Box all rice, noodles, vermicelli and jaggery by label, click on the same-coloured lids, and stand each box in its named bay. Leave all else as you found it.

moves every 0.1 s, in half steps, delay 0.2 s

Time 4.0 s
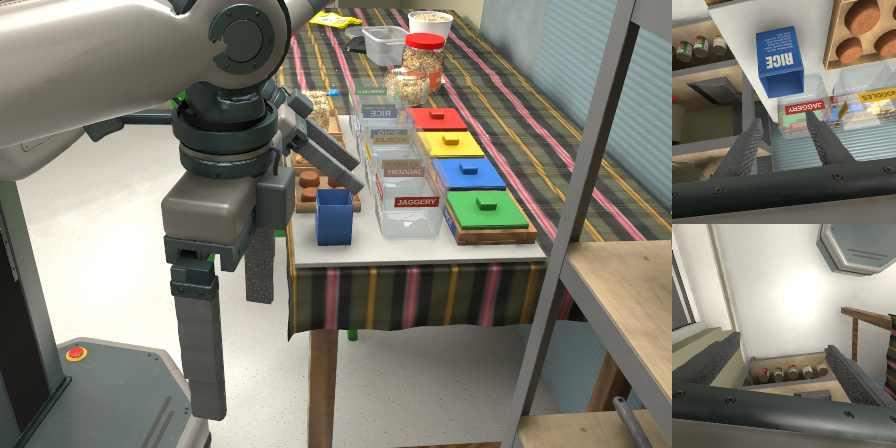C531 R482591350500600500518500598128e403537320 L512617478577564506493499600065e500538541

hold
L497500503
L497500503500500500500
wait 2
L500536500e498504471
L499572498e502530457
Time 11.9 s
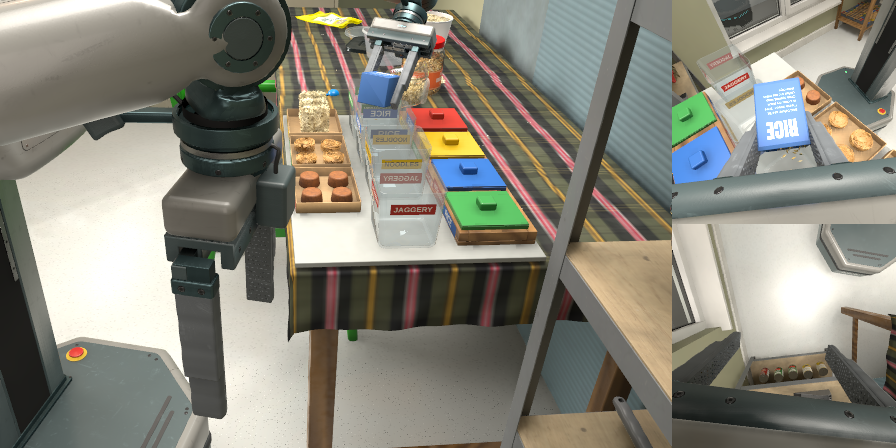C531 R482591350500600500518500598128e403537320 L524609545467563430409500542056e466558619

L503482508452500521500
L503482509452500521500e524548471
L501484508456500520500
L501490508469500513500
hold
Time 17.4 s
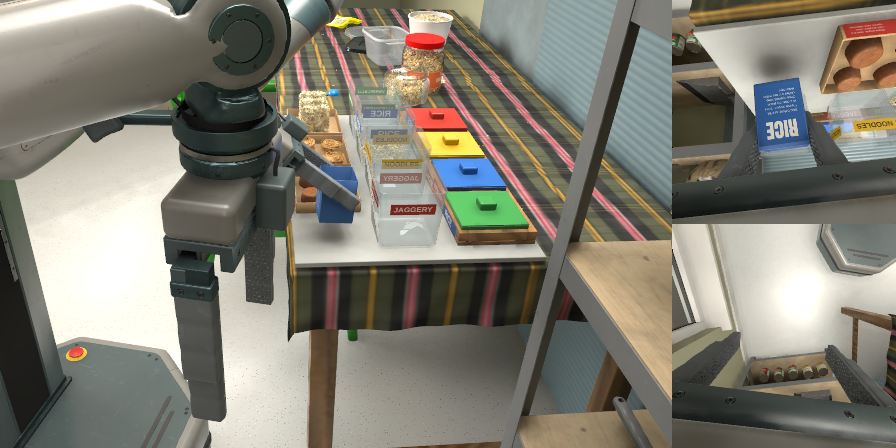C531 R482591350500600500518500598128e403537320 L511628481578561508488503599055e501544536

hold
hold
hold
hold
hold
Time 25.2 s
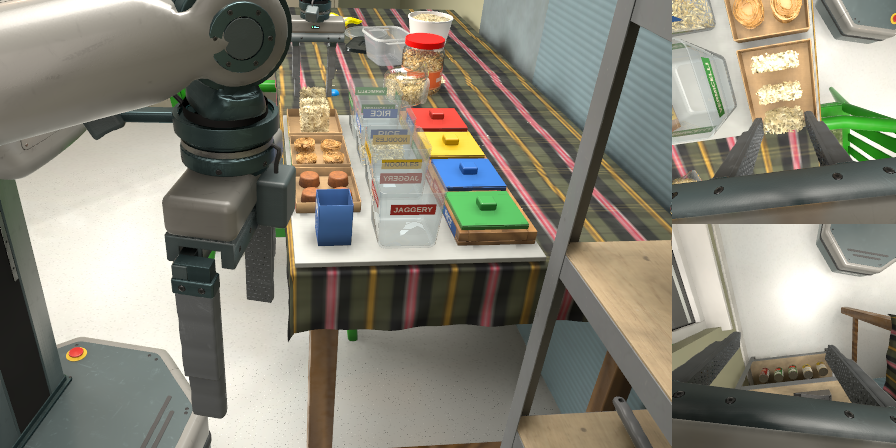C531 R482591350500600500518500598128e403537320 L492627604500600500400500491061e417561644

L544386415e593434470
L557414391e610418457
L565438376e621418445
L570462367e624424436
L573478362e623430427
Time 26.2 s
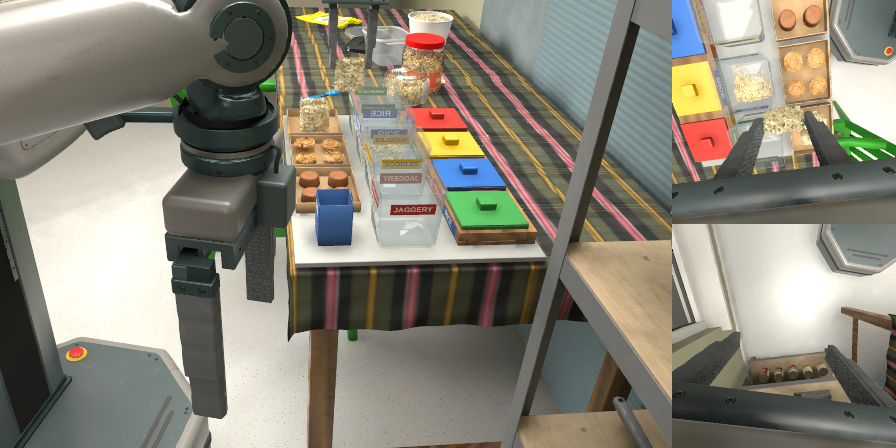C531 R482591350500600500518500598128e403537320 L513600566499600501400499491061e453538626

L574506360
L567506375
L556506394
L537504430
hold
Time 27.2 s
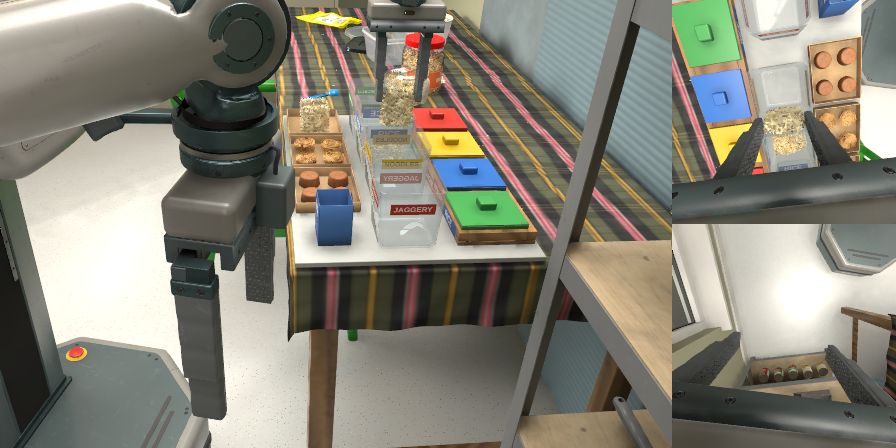C531 R482591350500600500518500598128e403537320 L532602531500600500400500491061e480531598

L498530501
L499564503e509524497
L499598503
L501616502
L498614501
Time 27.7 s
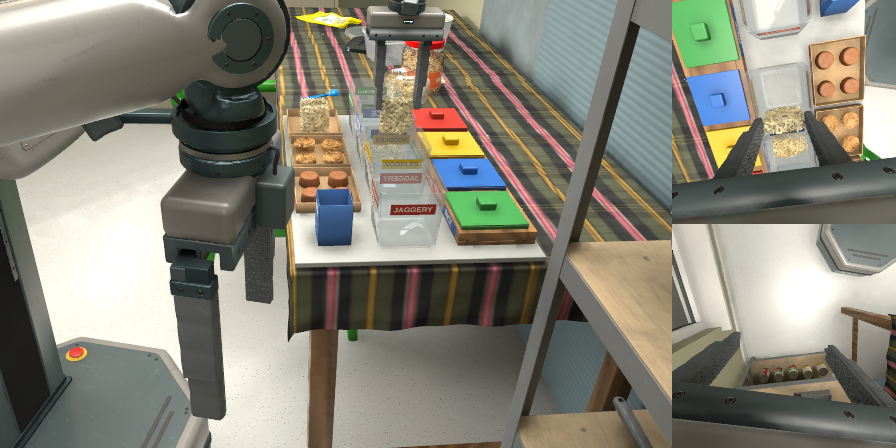C531 R482591350500600500518500598128e403537320 L532608530500600500400500491061e480533598

L498602501
L496580501
L496558501
L498534501
hold
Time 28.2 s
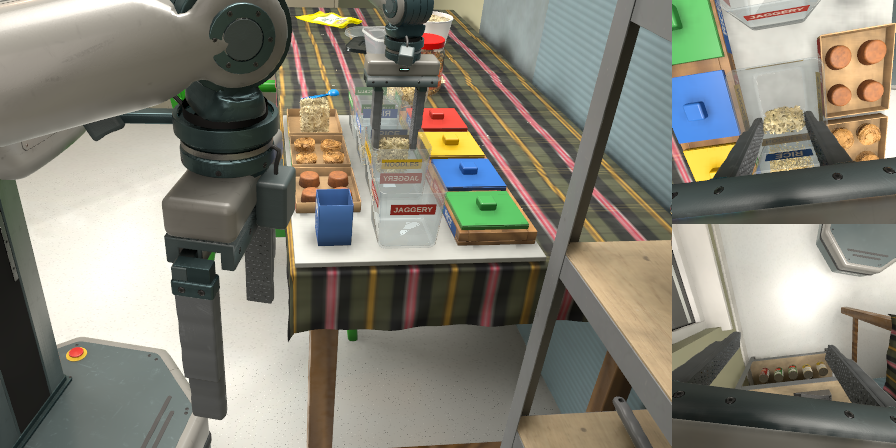C531 R482591350500600500518500598128e403537320 L533628530500600500400500491061e483542597

hold
hold
hold
L499498503500500500507
hold
hold
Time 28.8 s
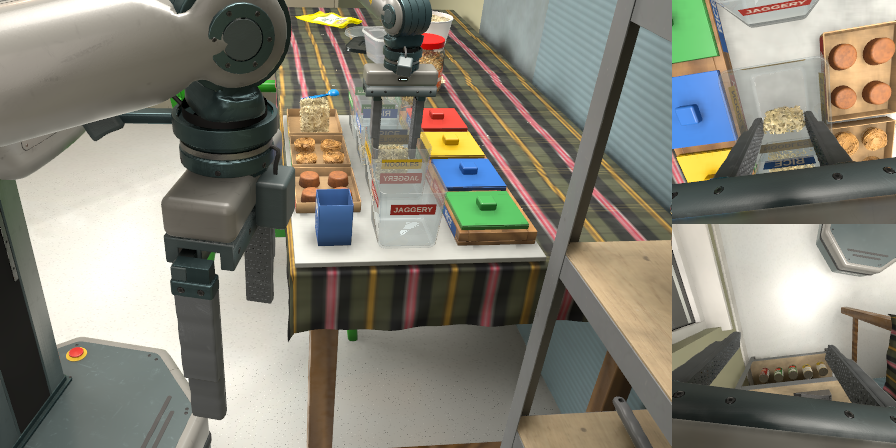C531 R482591350500600500518500598128e403537320 L533631530500600500400500491061e483544597

hold
L498494501
L498462501
L498426501e495464498
L493388509e485446505
L484372520e474440517
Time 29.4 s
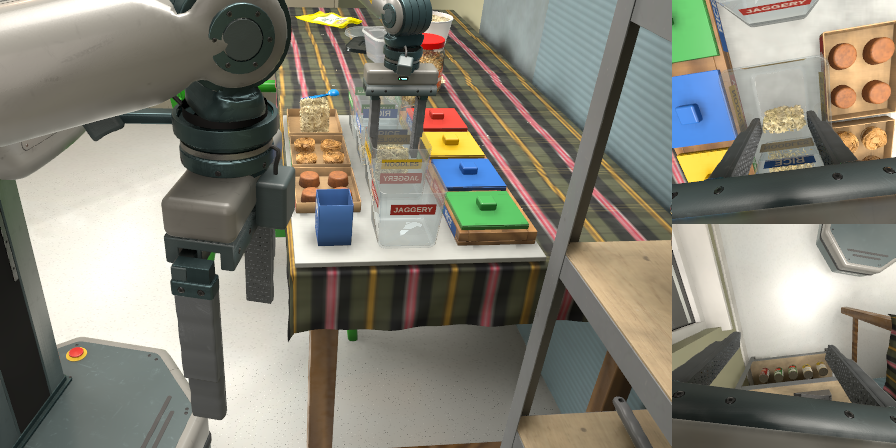C531 R482591350500600500518500598128e403537320 L533630531500600500400500491068e483544597

L460390550
L439422581
L421464606
L412494618
L409514623
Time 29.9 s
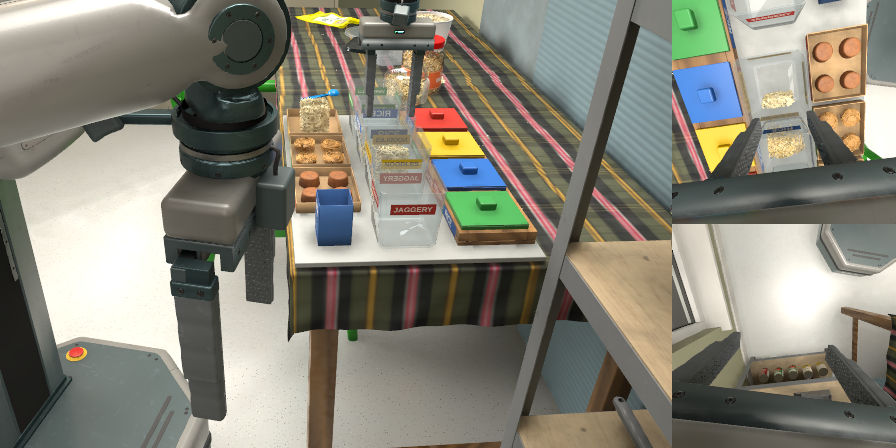C531 R482591350500600500518500598128e403537320 L528610536500600500400500491068e476535604

L407522621
L407526621e389544594
L407530621e384548587
L408534619
L411540616
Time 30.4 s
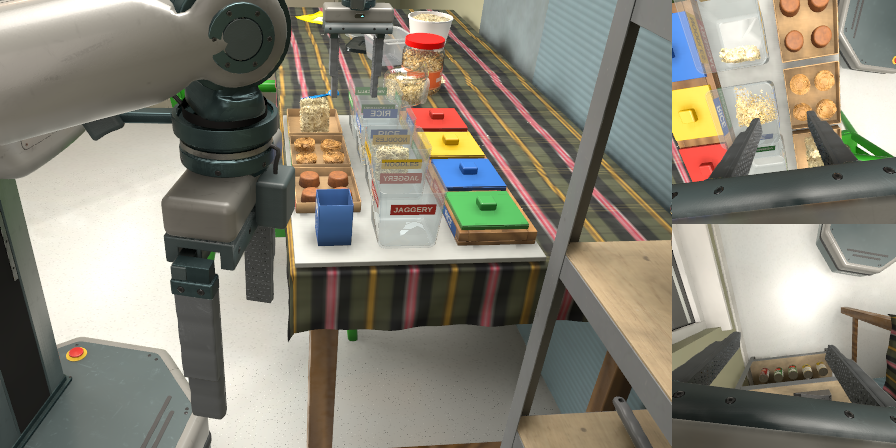C531 R482591350500600500518500598128e403537320 L512611559501600500400501491068e456541625

L425550596
L443554573
L464544542
L482526521
hold
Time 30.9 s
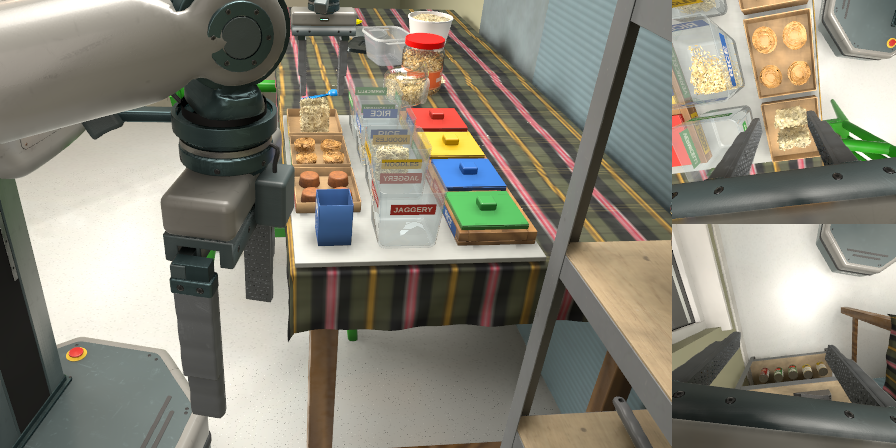C531 R482591350500600500518500598128e403537320 L496620580501600500400501491068e434552638

hold
hold
hold
L497514499
L496530499500498500500
L496544499
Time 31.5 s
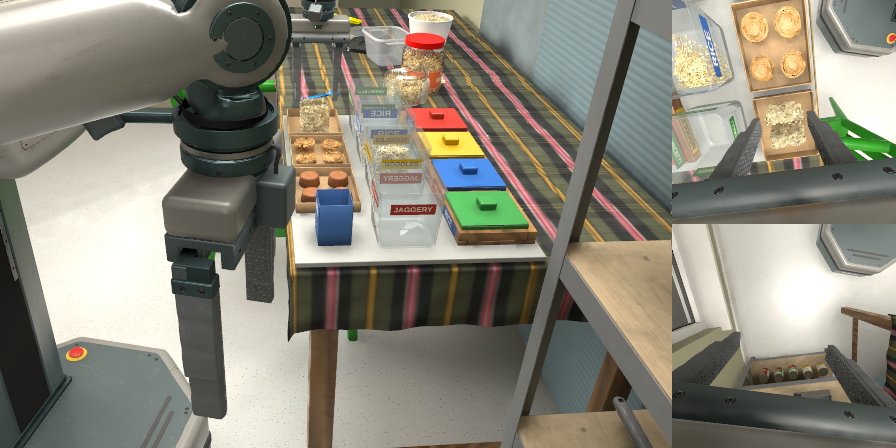C531 R482591350500600500518500598128e403537320 L494623583500600500400500491068e431554639

L496546501
L498532501
L498518501
hold
hold
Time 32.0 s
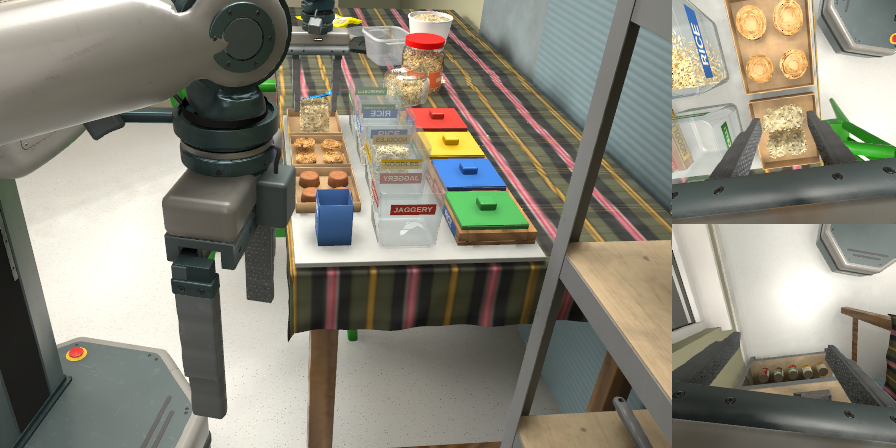C531 R482591350500600500518500598128e403537320 L494630583500600500401500490068e431555639

hold
L497498499500500500497
hold
L497498499500500500497
hold
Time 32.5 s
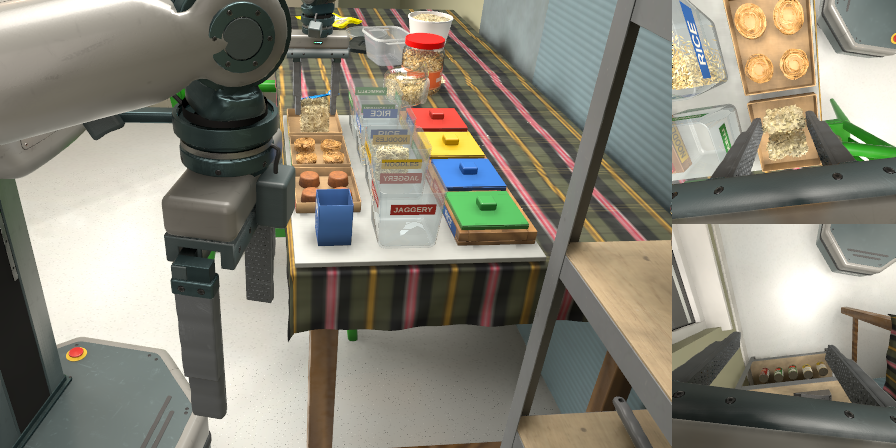C531 R482591350500600500518500598128e403537320 L494631582500600500401500490065e431555639

L498494501500500500497
L501466497
L506432492
L513398476
L522382460500500500497e545452478
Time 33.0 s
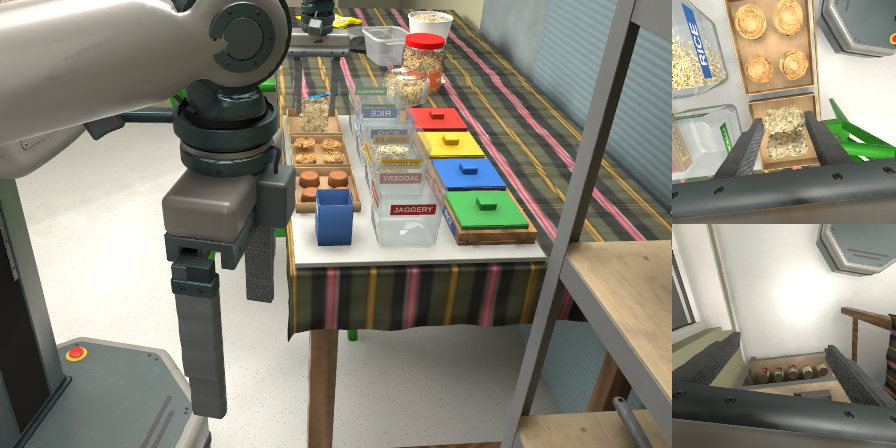C531 R482591350500600500518500598128e403537320 L494630582500600500401500490062e432555639

L534384439
L544394421
L556412404
L562430392
L567450383
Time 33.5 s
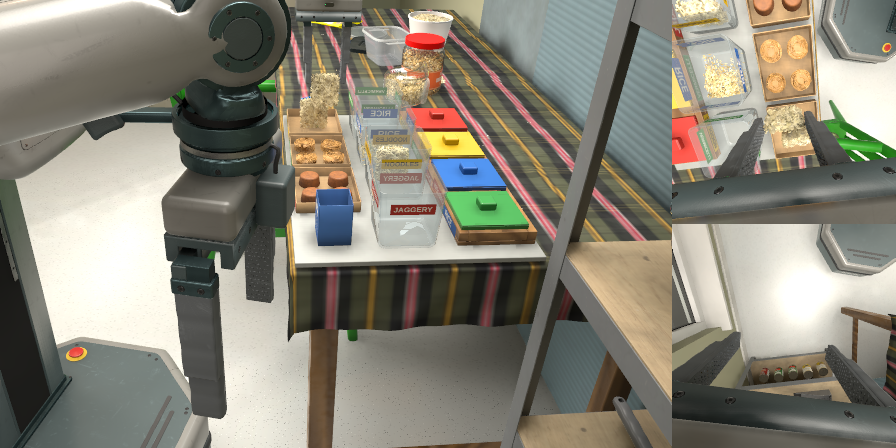C531 R482591350500600500518500598128e403537320 L500609573500600500401500490060e440547635

L570466378e607440412
L572478378e607448401
L573488375e604456396
L573496375e600466391
L573502375e595476389
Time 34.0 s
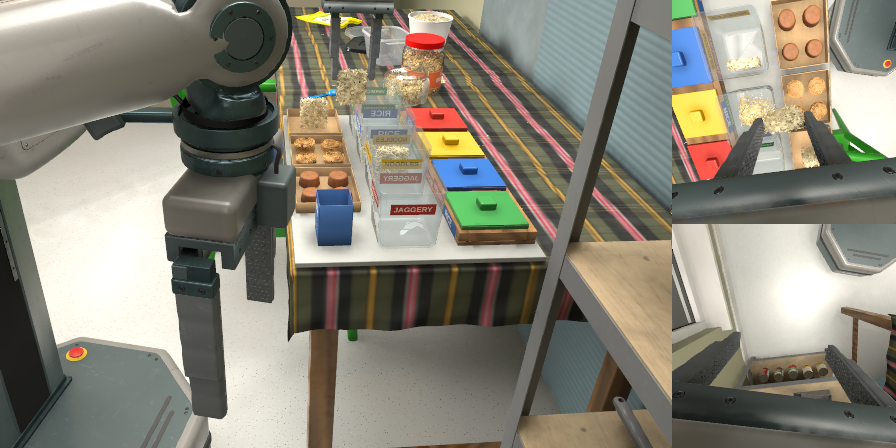C531 R482591350500600500518500598128e403537320 L514600550499600501401499490060e461535620

L573506375e589482384
L572508378e582486382
L564510391
L553508409
L535506441
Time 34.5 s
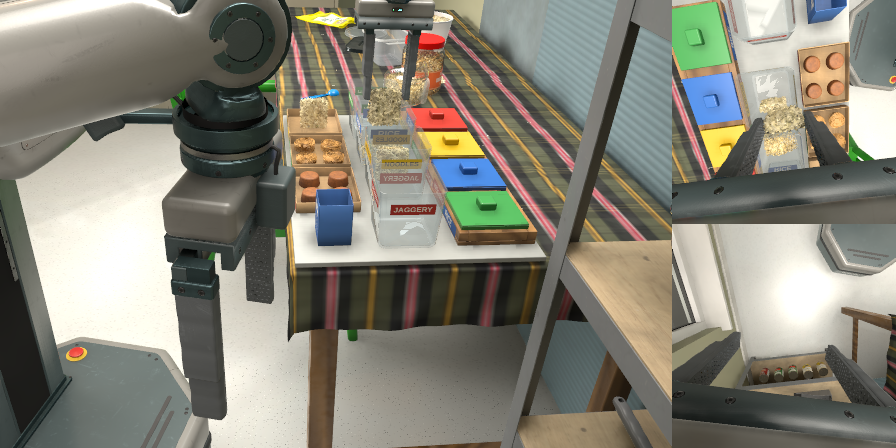C531 R482591350500600500518500598128e403537320 L527601529499600501401499490060e479529598

hold
hold
L499498498
L498498501499502498500
hold
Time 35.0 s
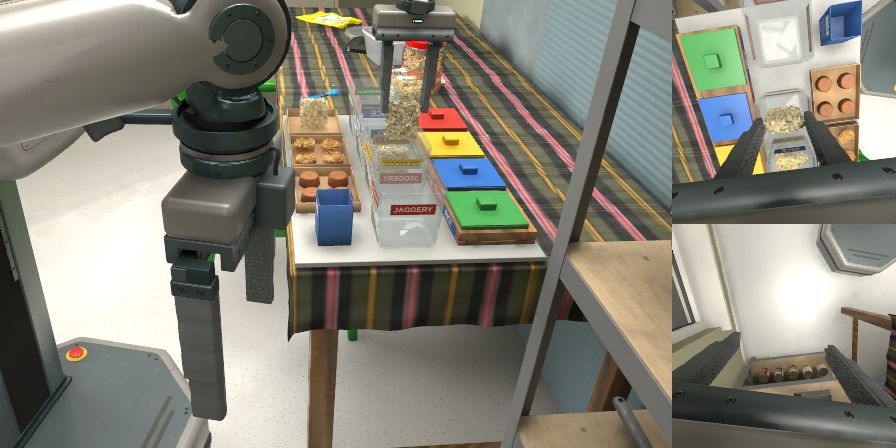C531 R482591350500600500518500598128e403537320 L534602517499600501401499490060e486529586

hold
L499530503
L499564504
L499602504
L501618504
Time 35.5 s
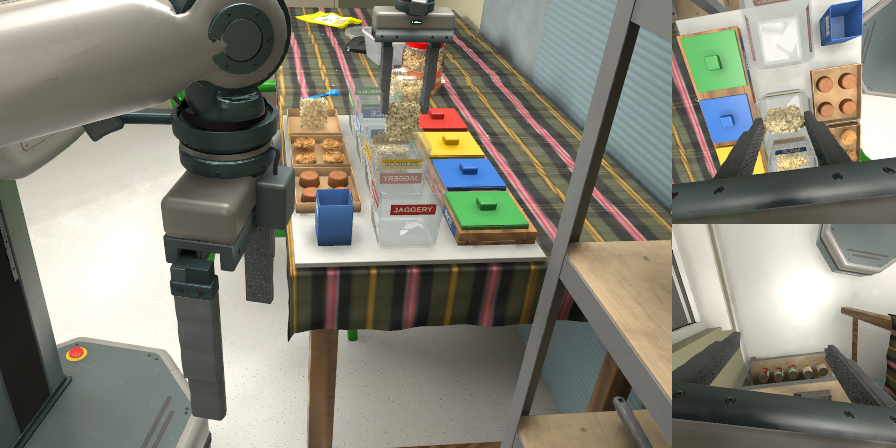C531 R482591350500600500518500598128e403537320 L534603516500600500400500491060e486529587

L499616503
L496604501e513550495
L496582501497500499500e511538494
L496560501
L498534501
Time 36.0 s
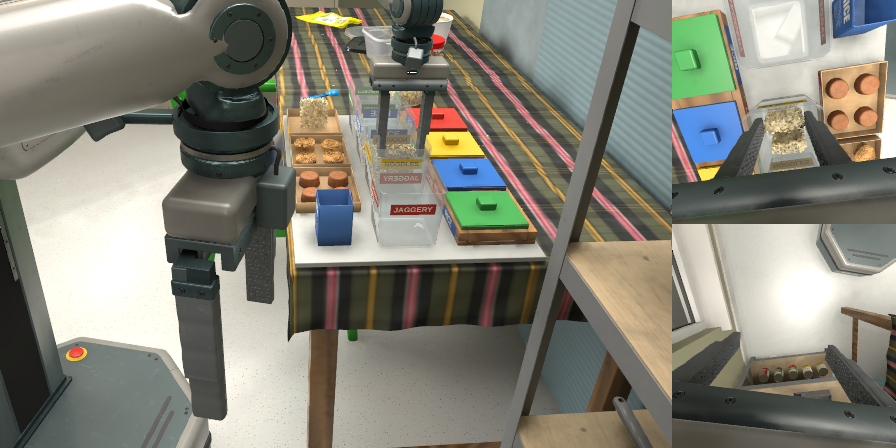C531 R482591350500600500518500598128e403537320 L534625517500600501400500491060e489539587

L499516503
hold
hold
hold
hold
L499500503500500500507
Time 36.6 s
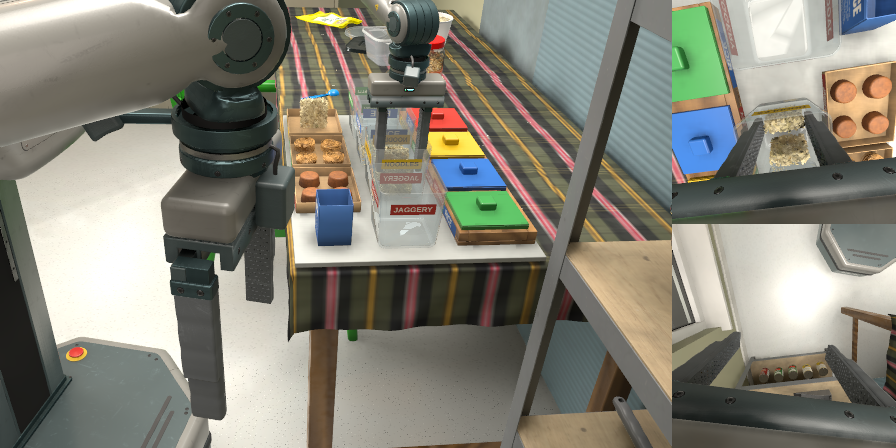C531 R482591350500600500518500598128e403537320 L534631517500600500400500491060e489543587

hold
hold
L498498501
L498478501
L498446501
L496408506
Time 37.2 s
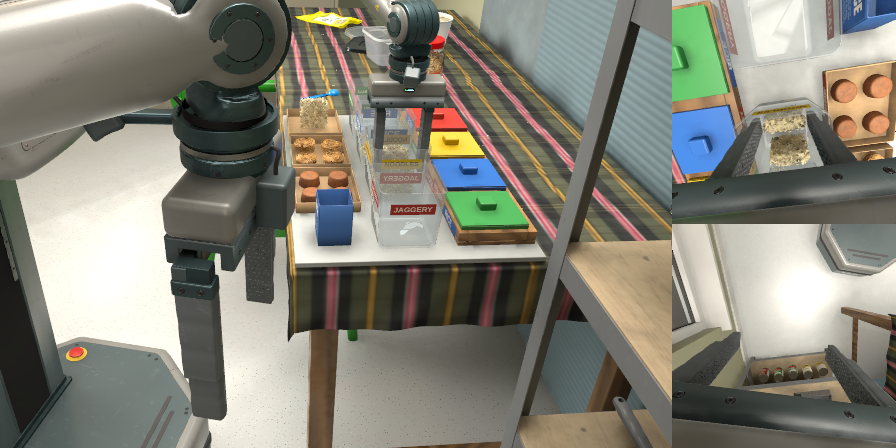C531 R482591350500600500518500598128e403537320 L534631517500600500400500491067e489543587

L492380513
L479378537
L462396566
L447428597e439472585
L435462618e426490602
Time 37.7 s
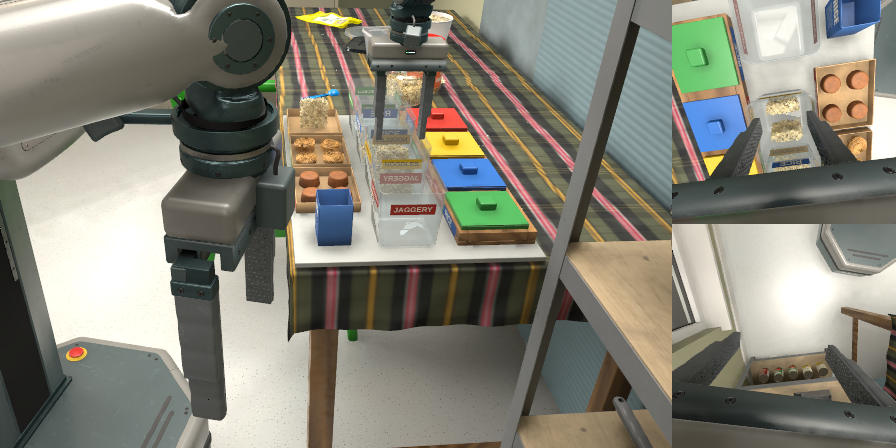C531 R482591350500600500518500598128e403537320 L533613519500600499400500491067e486536589

L430490628
L427510631
L427518631
L427522631
L427524631
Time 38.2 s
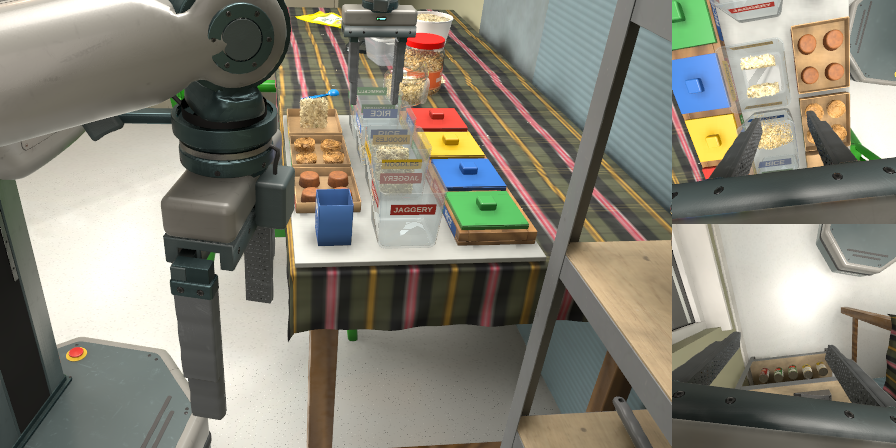C531 R482591350500600500518500598128e403537320 L521608542501600499400501491067e472534609

L427524631
L427526631e387546584
L427528631
L428532629
L428536629
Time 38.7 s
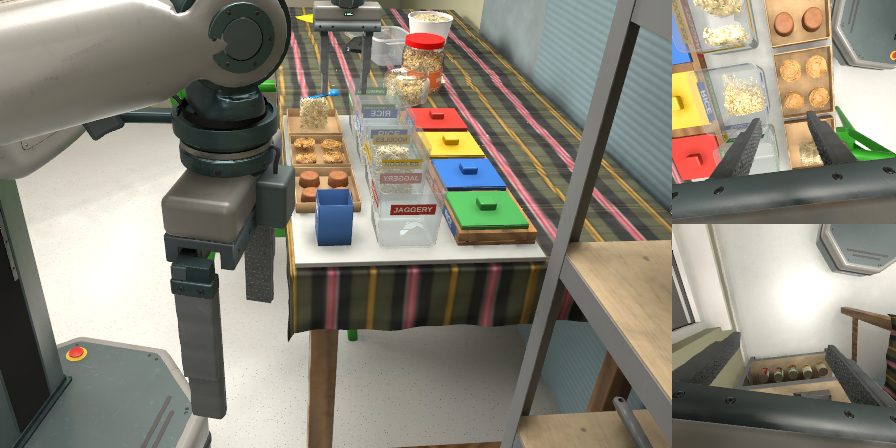C531 R482591350500600500518500598128e403537320 L507613567501600499400501491067e451543629

L435542616
L445546598
L460540569
L476526540
hold
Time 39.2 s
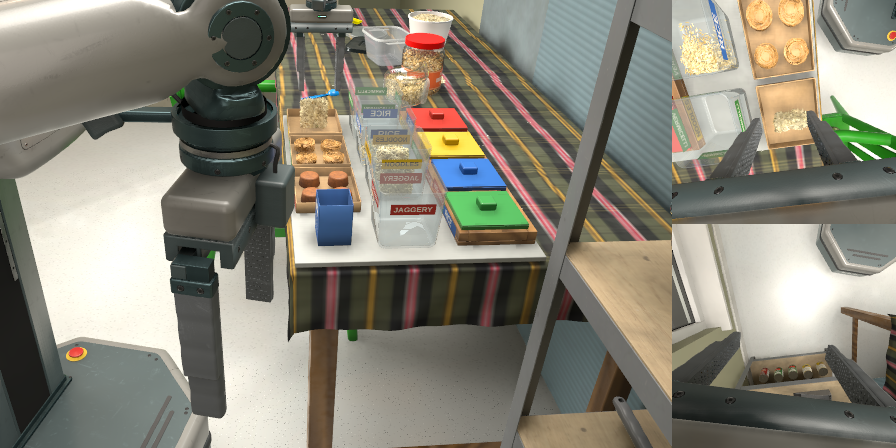C531 R482591350500600500518500598128e403537320 L496620588501600499400500491067e428555641

hold
hold
hold
L497514499
L497530499503500501500
L497544497
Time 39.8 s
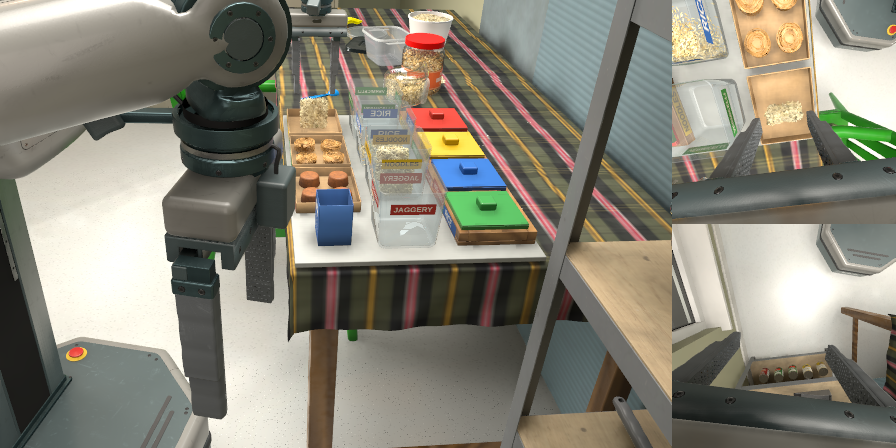C531 R482591350500600500518500598128e403537320 L493623593500600500400500491067e423558642

L497546499
L497534499
hold
hold
hold
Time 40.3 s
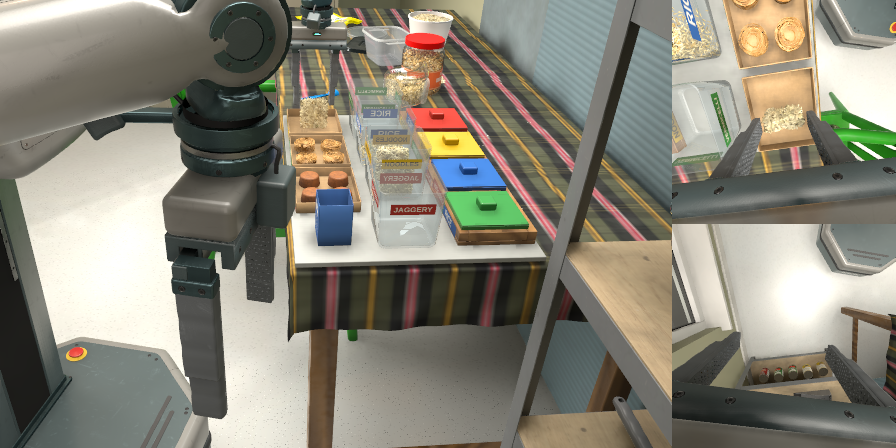C531 R482591350500600500518500598128e403537320 L493630593499600501400499491067e424558642

hold
L497500499500500500497
hold
L498498501500500500497
hold
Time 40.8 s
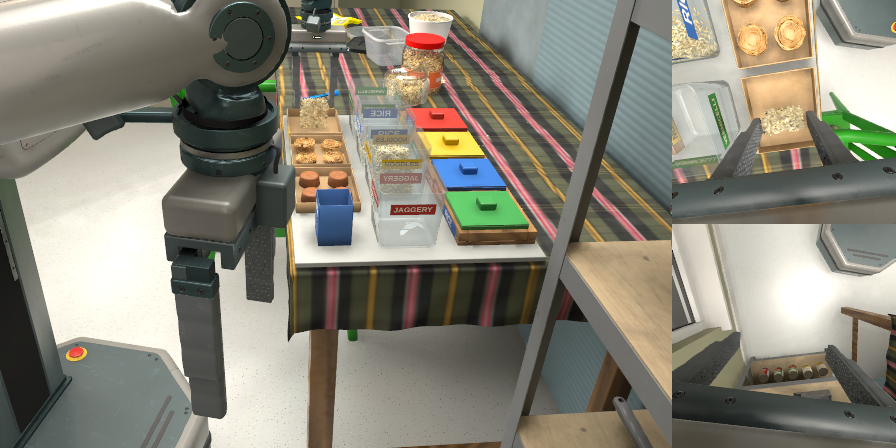C531 R482591350500600500518500598128e403537320 L493631593500600501400500491064e424558642

L500492500
L501464496499500498497
L505428490
L512396475
L523380458
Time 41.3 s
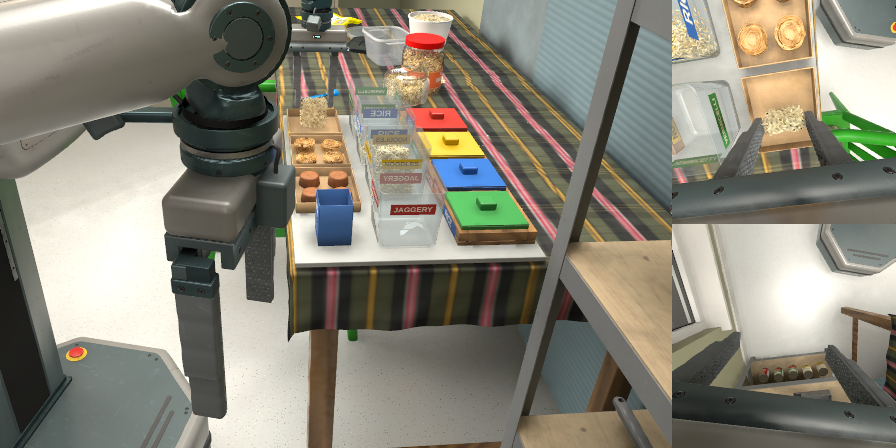C531 R482591350500600500518500598128e403537320 L493630593499600501400500491061e424558642

L536382434e578442469
L546394414e594428459
L557414397
L564434387
L567454377
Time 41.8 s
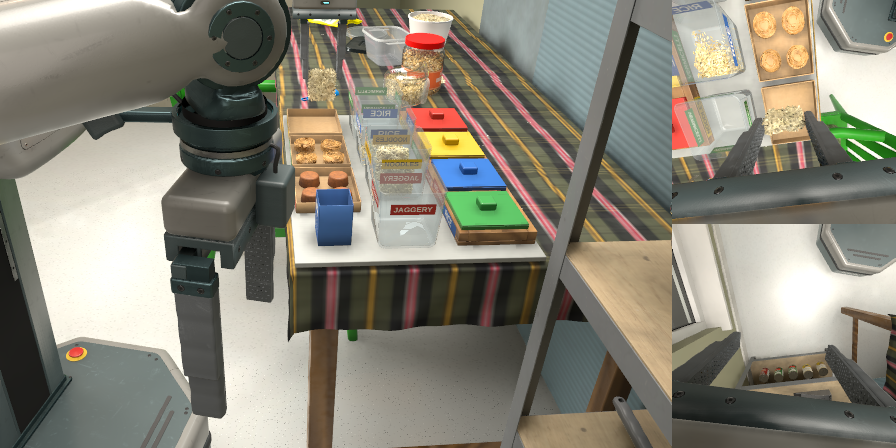C531 R482591350500600500518500598128e403537320 L497612586500600500400500491061e433551639

L570470372
L573482369
L573492369e614454401
L573498369e609458394
L573504369e603464390
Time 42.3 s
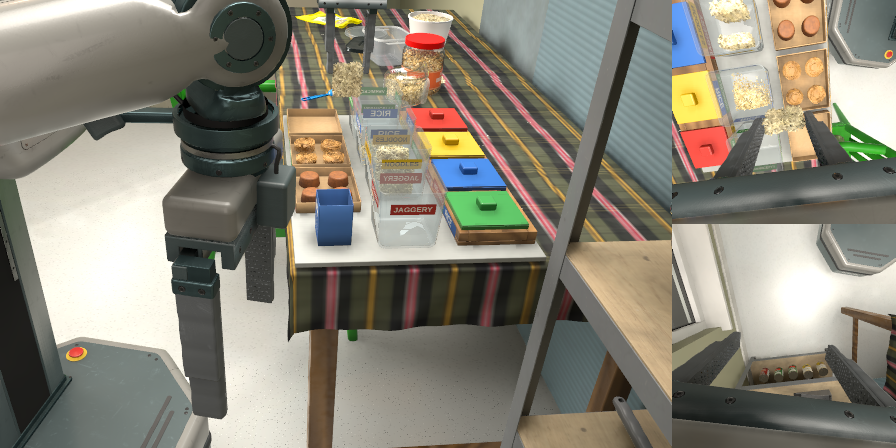C531 R482591350500600500518500598128e403537320 L510601564500600501400500491061e455538625

L573504371
L572506373
L564506387
L553504403
L535504435
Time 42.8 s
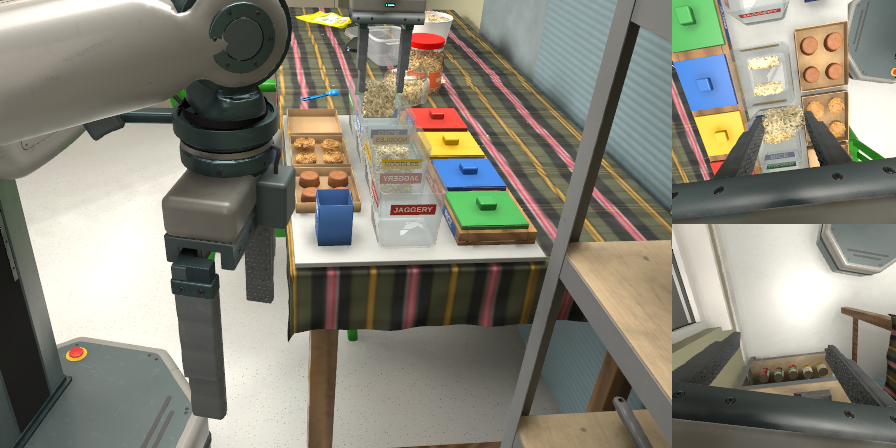C531 R482591350500600500518500598128e403537320 L526601536499600501400499491061e475531604

hold
hold
hold
hold
hold
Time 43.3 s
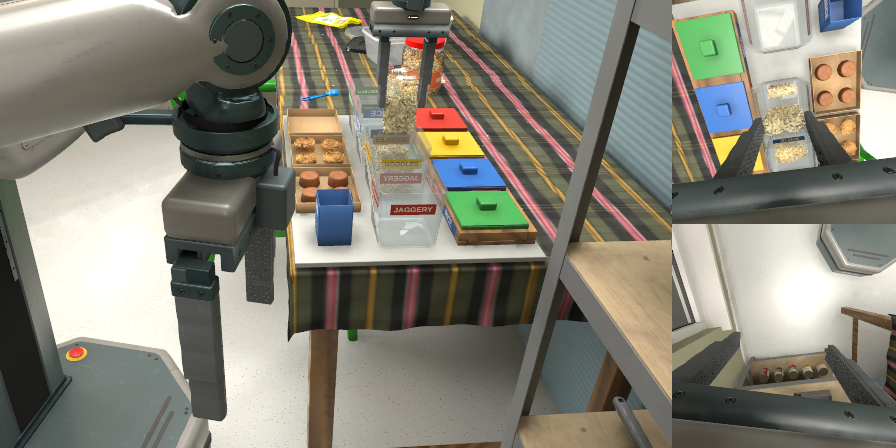C531 R482591350500600500518500598128e403537320 L533602523500600501400500491061e483530592

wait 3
L497498503
hold
hold
L499530504
L499564504e509526497
L498600505
L499616504
